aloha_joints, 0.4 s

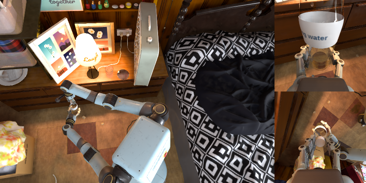R joints 88 -17 26 1 -97 118, 722 -31 626, -2 11 -99, -98 21 4, 30. L joints 55 -8 37 64 -50 -95, 730 -26 464, 46 -79 -41, -88 -47 -8, 56. Torso joints 125. Camera 124 183 1942, 16 -41 -90, -83 -55 10
[0.959, -0.142, 0.651, 1.123, -0.878, -1.663, 0.54, 1.542, -0.291, 0.461, 0.019, -1.690, 2.063, 0.29, 0.125]

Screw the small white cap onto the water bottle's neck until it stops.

[0.933, -0.146, 0.687, 1.126, -0.853, -1.661, 0.49, 1.549, -0.291, 0.450, 0.017, -1.685, 2.089, 0.19, 0.126]
